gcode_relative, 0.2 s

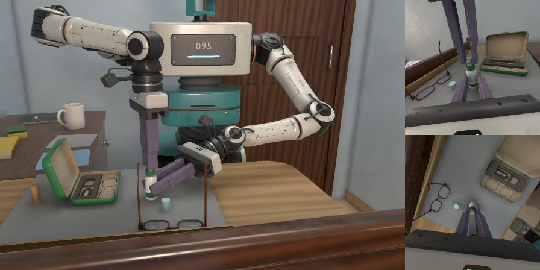R 495 -170 105, 1 0 -100, -94 -34 0, 18. L 494 -169 44, 48 -84 -26, -87 -49 0, 26. Base. Camera 1250 -148 401, -95 13 -29, 13 99 0

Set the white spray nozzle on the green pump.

T1 G91 G1 X0.6 Y-1.9 Z9.1
T2 G91 G1 X0.0 Y0.0 Z0.0 A0.0 B0.0 C0.0 S21.9
